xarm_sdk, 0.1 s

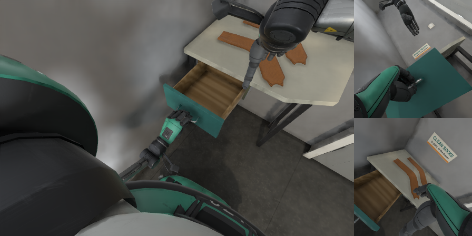R 476 35 956, 0 0 -100, 100 0 0, 96, tips 15 -12 123, 21 106 124, 4 106 125, -13 107 122, -28 104 102. L 392 185 677, 87 -16 -47, -46 8 -88, 0, tips 16 -49 121, 21 -63 124, 4 -64 124, -12 -67 121, -28 -63 109. Base. Camera 121 37 1262, 38 29 -88, 50 -87 -7
right.set_servo_cartesian([475.8, 34.7, 956.1, -179.9, 0.0, 89.9])
right.set_gripper_position(850)
right.move_thumb(14.9, -11.9, 123.1)
right.move_index(21.1, 105.6, 124.2)
right.move_middle(3.9, 106.2, 125.3)
right.move_ring(-12.6, 106.7, 121.6)
right.move_little(-28.2, 104.4, 102.2)
left.set_servo_cartesian([392.0, 185.0, 676.6, -117.9, -0.3, -100.0])
left.set_gripper_position(0)
left.move_thumb(15.8, -49.2, 121.1)
left.move_index(21.0, -63.4, 124.4)
left.move_middle(4.3, -64.0, 124.2)
left.move_ring(-12.0, -66.6, 121.2)
left.move_little(-27.7, -63.4, 108.5)
base.move(0.0, 0.0, 0.0)

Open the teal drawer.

right.set_servo_cartesian([475.5, 34.4, 956.4, -180.0, 0.0, 90.0])
left.set_servo_cartesian([384.1, 186.5, 677.3, -117.8, -0.5, -100.3])
left.move_thumb(19.7, -74.0, 106.0)
left.move_index(20.1, -47.3, 118.9)
left.move_middle(4.7, -57.8, 121.6)
left.move_ring(-12.1, -63.7, 120.3)
left.move_little(-27.6, -61.6, 108.3)
